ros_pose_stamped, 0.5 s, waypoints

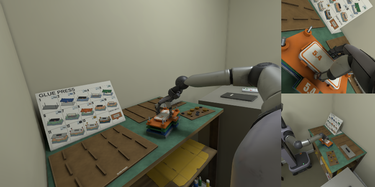R 533 -292 75, -3 8 -100, 95 32 0, 65, tips 13 1 105, 17 79 106, 3 79 105, -11 78 102. Base. Camera 85 196 366, 77 -59 -24, -62 -78 -10
pose: {position: {x: 0.5334, y: -0.2918, z: 0.0749}, orientation: {x: -0.583, y: -0.812, z: -0.026, w: 0.035}}
gripper: {position: 0.0648}
thumb: {thumb_x: 0.0131, thumb_y: 0.0013, thumb_z: 0.1046}
index: {index_x: 0.0173, index_y: 0.0787, index_z: 0.1058}
middle: {middle_x: 0.0031, middle_y: 0.0785, middle_z: 0.1054}
ring: {ring_x: -0.0107, ring_y: 0.0783, ring_z: 0.1025}
base: {forward: 0.0000, left: 0.0000, turn_left: 0.000}

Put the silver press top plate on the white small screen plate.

pose: {position: {x: 0.5335, y: -0.2916, z: 0.0768}, orientation: {x: -0.583, y: -0.811, z: -0.026, w: 0.035}}
gripper: {position: 0.0745}
thumb: {thumb_x: 0.0131, thumb_y: -0.0037, thumb_z: 0.1046}
index: {index_x: 0.0173, index_y: 0.0820, index_z: 0.1060}
middle: {middle_x: 0.0031, middle_y: 0.0835, middle_z: 0.1054}
ring: {ring_x: -0.0107, ring_y: 0.0834, ring_z: 0.1025}
